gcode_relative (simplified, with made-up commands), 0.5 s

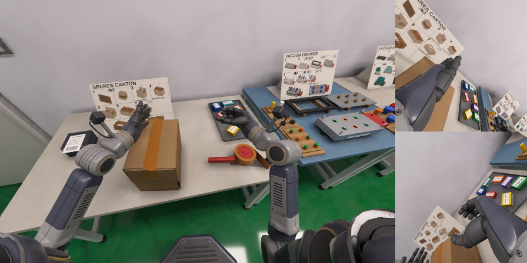R 514 -119 1064, 46 88 -10, 86 -47 -19, 51, tips 15 14 125, 21 79 126, 4 80 125, -12 79 121, -27 81 109. L 516 118 1065, 46 -88 -10, -86 -47 18, 28, tips 55 -104 74, 27 -143 97, 4 -150 106, -18 -144 97, -40 -123 85. Base. Head -3 47. Camera 112 -4 1409, 68 -4 -73, -5 -100 0

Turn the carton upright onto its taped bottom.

T1 G91 G1 X0.0 Y0.0 Z0.0 A0.0 B0.0 C0.0 S35.5
T1 M100 (thumb) 49.3 81.7 -45.2
T1 M100 (index) 5.5 58.4 -22.8
T1 M100 (middle) 0.9 67.7 -16.5
T1 M100 (ring) -4.7 59.1 -17.3
T1 M100 (little) -10.6 32.8 -15.6
T2 G91 G1 X0.0 Y0.0 Z0.0 A0.0 B0.0 C0.0 S27.9
